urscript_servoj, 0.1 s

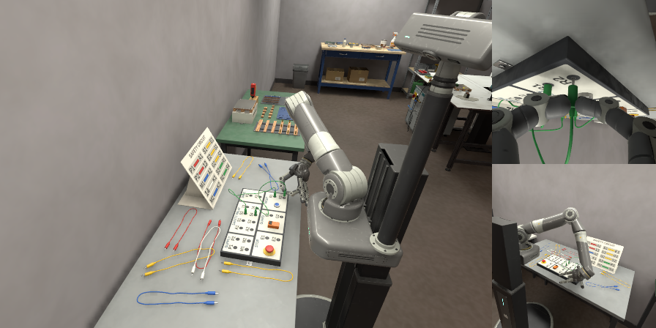R joints 57 60 -35 103 -90 -96 -57, 241 -387 924, 48 51 -71, -72 69 0, 4, tips 0 -16 158, 30 126 156, 0 11 161, -30 126 155. Torso joints 874. Base. Camera 303 886 1844, 10 -85 -51, -99 -13 2
servoj([1.0027, 1.0464, -0.6022, 1.7973, -1.5656, -1.6839, -0.9900])
rq_move(248)
set_thumb([0.000, -0.016, 0.158])
set_index([0.030, 0.126, 0.156])
set_middle([0.000, 0.011, 0.161])
set_ring([-0.030, 0.126, 0.155])
set_torso([0.874])
set_base([0.000, 0.000, 0.0000])

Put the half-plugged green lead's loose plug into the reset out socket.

servoj([1.0042, 1.0568, -0.5993, 1.7931, -1.5621, -1.6781, -0.9962])
rq_move(255)
set_thumb([0.000, -0.005, 0.151])
set_index([0.030, 0.126, 0.155])
set_middle([0.000, -0.008, 0.149])
set_ring([-0.030, 0.126, 0.156])
